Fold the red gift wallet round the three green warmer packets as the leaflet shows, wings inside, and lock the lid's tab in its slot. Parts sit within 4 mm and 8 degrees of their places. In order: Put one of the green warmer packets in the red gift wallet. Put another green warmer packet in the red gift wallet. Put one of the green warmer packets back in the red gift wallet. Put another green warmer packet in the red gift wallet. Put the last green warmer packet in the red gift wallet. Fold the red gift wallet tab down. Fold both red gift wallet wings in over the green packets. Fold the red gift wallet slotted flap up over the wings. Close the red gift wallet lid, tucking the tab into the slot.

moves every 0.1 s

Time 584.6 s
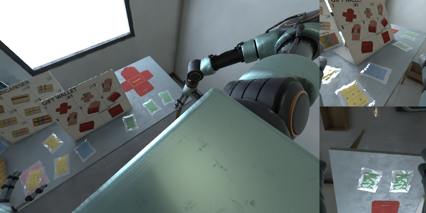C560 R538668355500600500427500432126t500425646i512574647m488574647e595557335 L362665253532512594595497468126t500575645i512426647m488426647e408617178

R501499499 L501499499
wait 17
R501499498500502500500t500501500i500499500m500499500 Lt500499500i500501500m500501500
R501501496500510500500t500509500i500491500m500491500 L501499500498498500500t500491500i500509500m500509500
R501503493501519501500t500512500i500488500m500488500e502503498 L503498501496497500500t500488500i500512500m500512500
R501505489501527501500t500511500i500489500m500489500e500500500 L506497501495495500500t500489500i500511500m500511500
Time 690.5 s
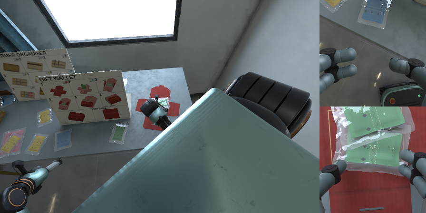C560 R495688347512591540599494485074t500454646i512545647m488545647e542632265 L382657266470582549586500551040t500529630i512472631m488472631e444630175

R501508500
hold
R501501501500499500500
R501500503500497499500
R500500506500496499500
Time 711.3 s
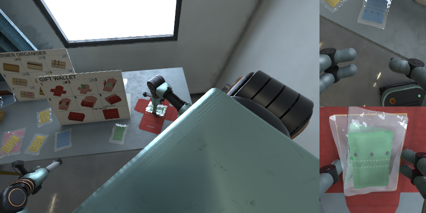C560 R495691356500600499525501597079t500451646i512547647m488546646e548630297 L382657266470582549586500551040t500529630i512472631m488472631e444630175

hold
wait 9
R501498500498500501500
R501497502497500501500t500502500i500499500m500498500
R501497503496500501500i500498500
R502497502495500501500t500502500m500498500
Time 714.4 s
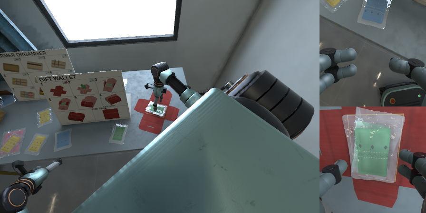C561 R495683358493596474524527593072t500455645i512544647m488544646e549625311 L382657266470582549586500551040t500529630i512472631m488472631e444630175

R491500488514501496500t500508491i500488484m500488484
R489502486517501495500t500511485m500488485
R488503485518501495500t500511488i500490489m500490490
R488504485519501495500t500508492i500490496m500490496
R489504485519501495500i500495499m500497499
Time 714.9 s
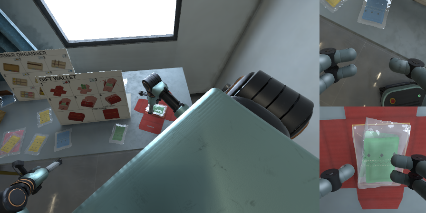C560 R489684352501600504527496596042t500469630i512529631m488529631e543631292 L382657266470582549586500551040t500529630i512472631m488472631e444630175

R490504486518500495500t500502499i500495500m500495500
R491505488515500495500t500504500i500497500m500497500
R493507491512500496500t500496503i500497500m500496500
R496510495508501498500t500502499i500496499m500495499
R500512498t500501500i500499500m500499500
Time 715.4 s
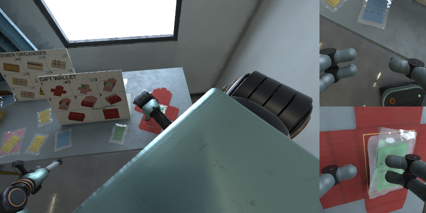C560 R485688348508596527526472592035t500470631i512523631m488523631e534633273 L382657266470582549586500551040t500529630i512472631m488472631e445630175

R502513500501500500500t500506498i500498499m500498499
R502513501t500504500i500501500m500501500
R502509503
R502504506
R503501508
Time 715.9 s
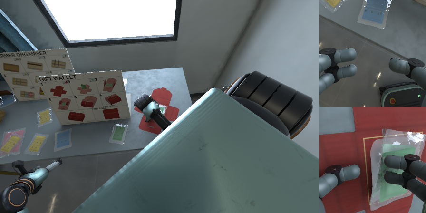C560 R486693349508596528526471592029t500476629i512522630m488522630e535633274 L382657266470582549586500551040t500529630i512472631m488472631e444630175

R503501508
R503500507
R503500508
R503500508
R503500507
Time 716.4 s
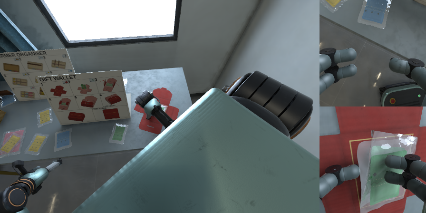C560 R487693353508596528526471592030t500476629i512522630m488522630e536633279 L382657266470582549586500551040t500529630i512472631m488472631e444630175

R503500504t500501500
hold
hold
hold
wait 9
R501501500497500501500
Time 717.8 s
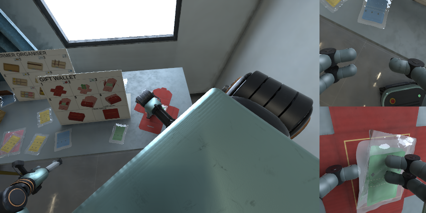C560 R487693354508596528526471592029t500476629i512522630m488522630e537633280 L382657266470582549586500551040t500529630i512472631m488472631e445630175

R501501500495500502500t500504500i500496500m500496500
R501501501t500501500i500499500m500499500
R501500502500500500500t500502500i500499500m500499500
R501499502502500499500t500501499i500499500m500499500
R501499502503500499500
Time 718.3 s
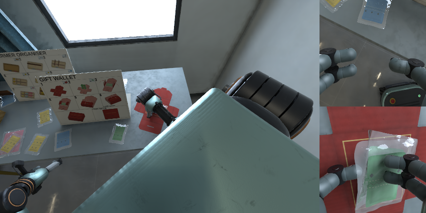C560 R487694355507597524527475593025t500478629i512521630m488521630e537633282 L382657266470582549586500551040t500529630i512472631m488472631e444630175

R501500502
Rt500501500i500499500
hold
Rt500502500m500499500
Ri500499500
R501500500501500500500
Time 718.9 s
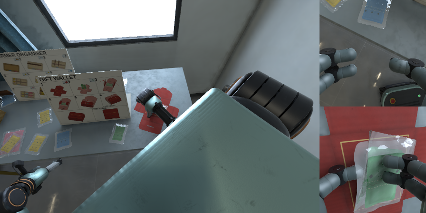C560 R487694355508596526527473593022t500480629i512519630m488519630e537633282 L382657266470582549586500551040t500529630i512472631m488472631e444630175

hold
Ri500499500m500499500
Rt500501500
hold
Ri500499500
Rt500502500
hold
R501498500t500503499i500498499m500498499
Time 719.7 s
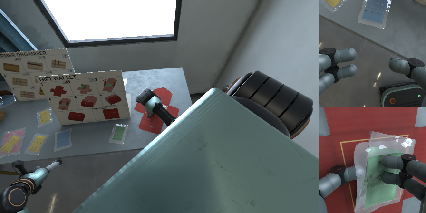C560 R487694355508596526527473592020t500481629i512518630m488518630e537633282 L382657266470582549586500551040t500529630i512472631m488472631e444630175

R501496500501500500500
R501493500502500499500
R501492500503500499500t500501500
R501492501503500499500i500499500m500500501
R501492502
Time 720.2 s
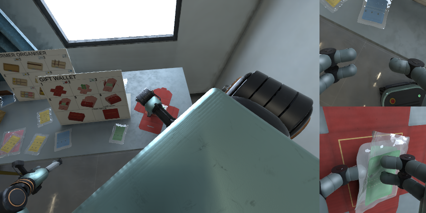C560 R488691356509595530526469591016t500483628i512517630m488516629e537633280 L382657266470582549586500551040t500529630i512472631m488472631e445630175

R501492502502500500500t500501500i500498500m500499501
R501494501502500500500t500502500m500498500
R500497498i500498500
R500498498501500500500t500501501i500499501m500498501
Rt500504501i500496501m500496501
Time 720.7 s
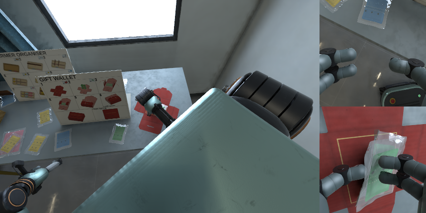C560 R488689356509594532526467591013t500484629i512515630m488515630e537633279 L382657266470582549586500551040t500529630i512472631m488472631e444630175

Rm500496501
Rt500502500i500498500m500499500
Rt500501499i500499499m500498499
Rt500503498i500498499m500497498
hold
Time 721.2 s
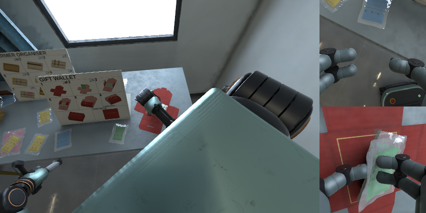C560 R488689356509594532526467591007t500488629i512512630m488511630e537633279 L382657266470582549586500551040t500529630i512472631m488472631e444630175

hold
Ri500498499
Rm500499500
hold
Rt500501499i500498500m500499500
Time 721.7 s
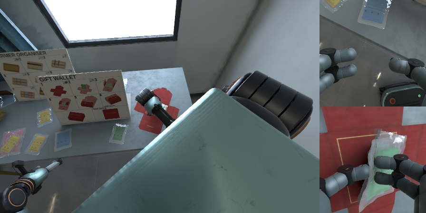C560 R488689356509594532526467591003t500490628i512510629m488509629e537633279 L382657266470582549586500551040t500529630i512472631m488472631e444630175

hold
R501500499m500499500
R500500498t500502500
hold
R500500498i500499500m500499500
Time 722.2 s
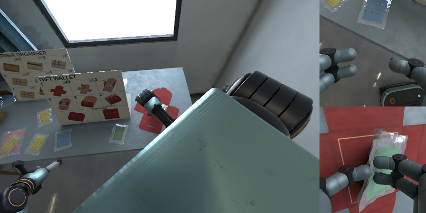C560 R488689355509594532526467591000t500491628i512509629m488508629e536633278 L382657266470582549586500551040t500529630i512472631m488472631e444630175

R500500498
R500500498m500499500
R501500498t500501500i500498500
R501500498
R500500498m500499500
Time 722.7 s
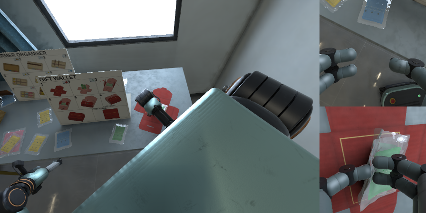C560 R488690355509594532526467591000t500492628i512508630m488507629e536633278 L382657266470582549586500551040t500529630i512472631m488472631e445630175

R500500498t500502499
R500500498m500499500
R500500498m500499500
hold
R501499499
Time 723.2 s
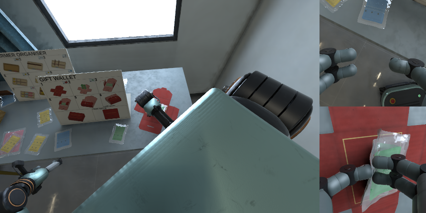C560 R487690354509594532526467591000t500492628i512507630m488506629e536633277 L382657266470582549586500551040t500529630i512472631m488472631e445630175

Ri500499500
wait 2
Rm500499500
hold
R501499500
Ri500498499
hold
Rt500502499
hold
Rm500498500
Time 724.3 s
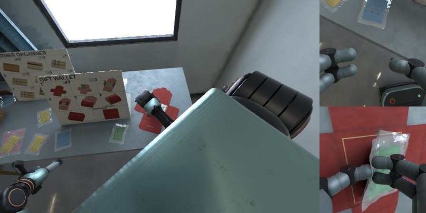C560 R487690354509594532526467591000t500492628i512506630m488506630e536633277 L382657266470582549586500551040t500529630i512472631m488472631e444630175

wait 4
Rm500498499
hold
hold
hold
R502494502
R502489504499500500500
R502487506
R502487506498500501500
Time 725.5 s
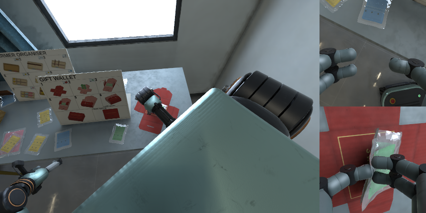C560 R488686356509595531526468591000t500492628i512506630m488506630e536633279 L382657266470582549586500551040t500529630i512472631m488472631e444630175

R503485508
R503484509498500501500
R505483511498500500500
R505482514497500500500
R505482516497500501500
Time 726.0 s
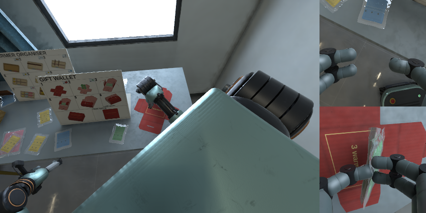C560 R489678362508596527526472592000t500492628i512506629m488506630e539632288 L382657266470582549586500551040t500529630i512472631m488472631e444630175

R505483516497500501500
R506483516497500501500
R506484517
R507486521
R508489523499500500500
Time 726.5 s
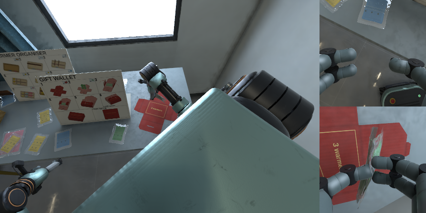C560 R492670372507597524527475593000t500492628i512506629m488506630e542629300 L382657266470582549586500551040t500529630i512472631m488472631e444630175

R508490524
R508490524
R507491522
R506493518
R504495510
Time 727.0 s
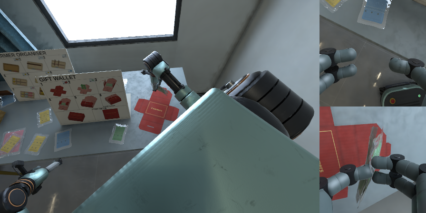C561 R496667383507597523527476593000t500492628i512506629m488506630e544625311 L382657266470582549586500551040t500529630i512472631m488472631e444630174

R502497503
hold
hold
hold
hold
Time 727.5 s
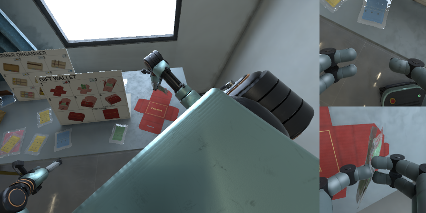C561 R496666383507597523527476593000t500492628i512506629m488506630e545625312 L382657266470582549586500551040t500529630i512472631m488472631e444630175

hold
hold
hold
hold
hold
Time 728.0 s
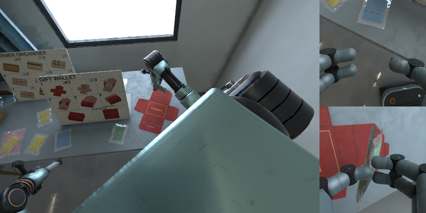C561 R496666383507597523527476593000t500492628i512506629m488506630e545625312 L382657266470582549586500551040t500529630i512472631m488472631e444630175

hold
hold
hold
hold
hold
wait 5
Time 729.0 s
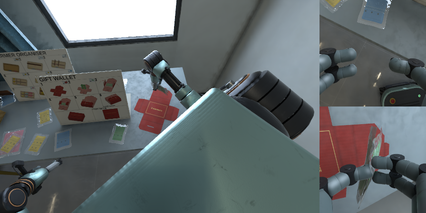C561 R496666383507597523527476593000t500492628i512506629m488506630e545625312 L382657266470582549586500551040t500529630i512472631m488472631e444630175

R500499498
R497500489499499501500
R494500478499497501500
R492500470498496500500
R491501466497495500500
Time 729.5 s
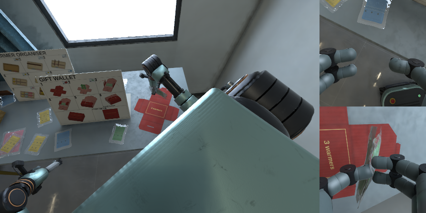C561 R493667374505598521523478595000t500492628i512506629m488506631e544627307 L382657266470582549586500551040t500529630i512472631m488472631e444630175

R489501464497495501500
R490501464497495501500
R490501464497495501500
R490501464497495500500
R490502466497495500500
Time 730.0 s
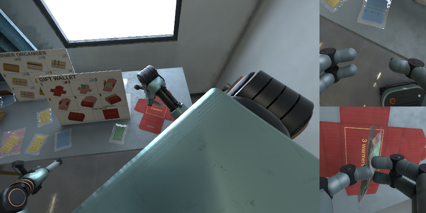C560 R487668356502599517514483598000t500492628i512506629m488506631e541631293 L382657266470582549586500551040t500529630i512472631m488472631e444630175

R490504468497496500500
R492508472498497500500
R494511476
R496513480
R496514482
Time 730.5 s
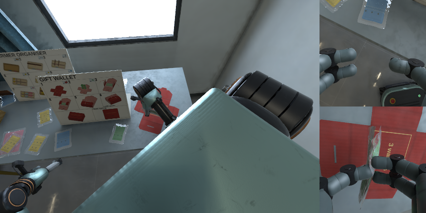C560 R484673343502599514510485598000t500492628i512506629m488506631e535633278 L382657266470582549586500551040t500529630i512472631m488472631e445630175

R496514483499500501500
R496514484498500502500
R496512485497500502500
R497511485496500503500
R497510485496500504500
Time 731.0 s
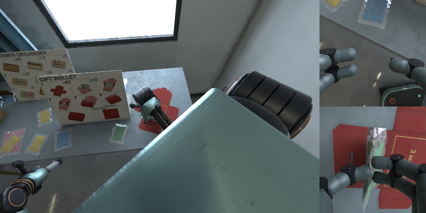C560 R481680335498600510511491599000t500492628i512506629m488506631e534633271 L382657266470582549586500551040t500529630i512472631m488472631e445630175

R497510486496500504500
R497510487496500504500
R497510488496500503500
R498510489496500503500
R498510490496500503500
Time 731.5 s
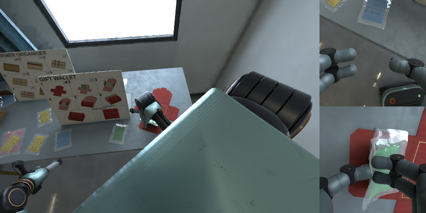C560 R479686329492600502511498599000t500492628i512506629m488506631e536632268 L382657266470582549586500551040t500529630i512472631m488472631e445630175

R499510492497500502500
R499509493498500502500
R499509496
R500508498
R501505500
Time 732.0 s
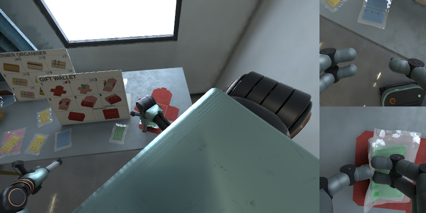C560 R478691326490600500511501599000t500492628i512506629m488506631e537632267 L382657266470582549586500551040t500529630i512472631m488472631e444630175

R501502500
hold
hold
hold
hold
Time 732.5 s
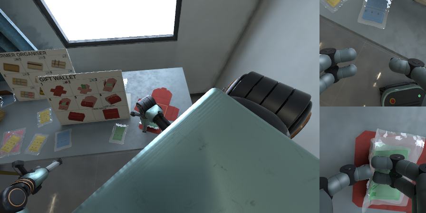C560 R479691326490600500511501599000t500492628i512506629m488506630e538632267 L382657266470582549586500551040t500529630i512472631m488472631e444630175

hold
hold
hold
hold
hold
hold
